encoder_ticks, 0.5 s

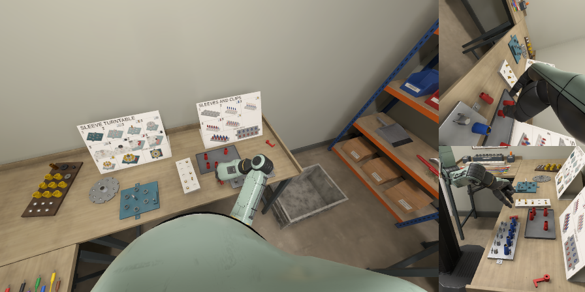R joints 43 7 104 51 -108 -122, 499 -169 112, 53 -2 -85, 6 100 2, 14, tips 19 33 149, 21 79 150, 8 53 89, -13 48 79. Torso joints 761. Base. Head -17 52. Camera 102 -22 884, 59 -18 -79, -29 -96 0
2541,2130,3230,2631,824,657,14,19,33,149,21,79,150,8,53,89,-13,48,79,761,0,0,2048,1854,2640

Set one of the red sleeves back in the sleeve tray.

2546,2082,3153,2624,903,417,15,19,33,149,20,80,150,8,52,90,-13,48,79,761,0,0,2048,1854,2640
